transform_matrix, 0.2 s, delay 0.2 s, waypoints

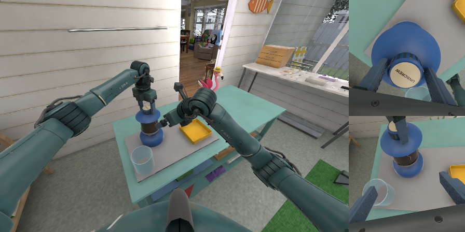R 484 36 284, 49 48 -73, 70 -71 0, 110. L 606 161 240, 0 1 -100, -47 -88 -1, 67. Base. Camera 115 3 604, 77 2 -63, 3 -100 0
right matrix: 0.515 0.705 0.488 0.484 0.516 -0.710 0.480 0.036 0.685 0.005 -0.729 0.284; gripper: 0.110
left matrix: 0.884 -0.468 0.003 0.606 -0.468 -0.884 0.006 0.161 0.000 -0.007 -1.000 0.240; gripper: 0.067
base: 0.000 0.000 0.000

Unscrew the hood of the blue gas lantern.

right matrix: 0.515 0.705 0.488 0.483 0.516 -0.710 0.480 0.036 0.685 0.005 -0.729 0.284
left matrix: 0.138 -0.990 0.001 0.607 -0.990 -0.138 0.012 0.163 -0.012 -0.003 -1.000 0.240
